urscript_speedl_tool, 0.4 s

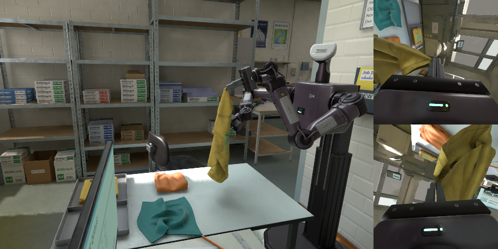R 203 361 1340, -82 38 -43, 57 40 -72, 4. L 204 94 1138, -92 39 -12, -38 -92 -5, 0. Base. Camera 662, 0 24 97, 100 -2 0

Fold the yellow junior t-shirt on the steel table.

speedl(in_tool([0.003, 0.162, 0.005, -0.06, -0.27, 0.57]), a=5) # right
rq_move(245) # right
speedl(in_tool([-0.025, -0.005, -0.066, -0.01, 0.06, -0.03]), a=5) # left
rq_move(253) # left
set_base([0.000, 0.000, 0.000])
